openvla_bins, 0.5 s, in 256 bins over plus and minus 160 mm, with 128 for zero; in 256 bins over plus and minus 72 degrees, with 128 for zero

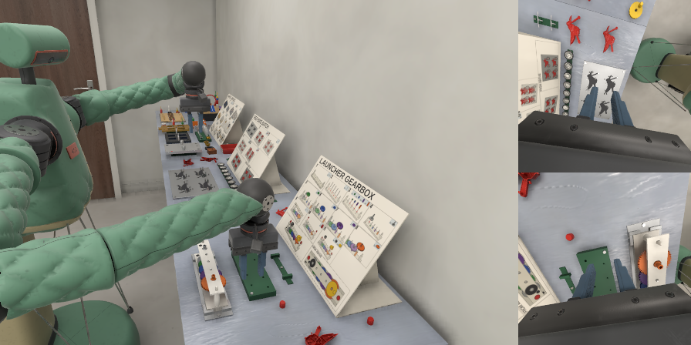R -18 249 825, -4 93 37, -95 8 -30, 34. L -244 -166 1273, -3 93 37, -95 8 -29, 25. Base. Camera 613, 3 -93 -37

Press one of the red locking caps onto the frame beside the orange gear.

182 168 118 128 128 128 79 128 128 128 128 128 128 58 128 128 128
